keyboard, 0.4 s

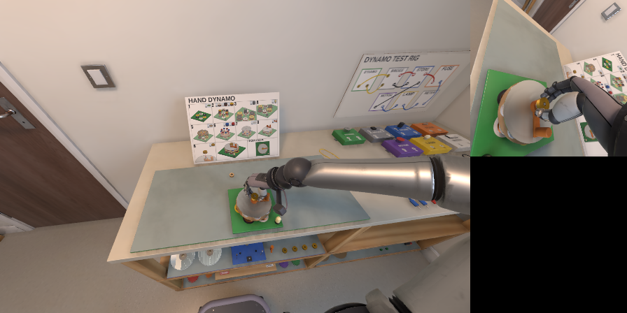R 64 457 288, 1 100 1, -82 0 57, 19, tips 12 22 105, 21 54 105, 5 55 105, -9 36 47. Base. Camera 544, 0 69 72, 100 0 0

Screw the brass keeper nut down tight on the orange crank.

> d1 f2 s1 k1 e27 x15 thumb 1 0 -1
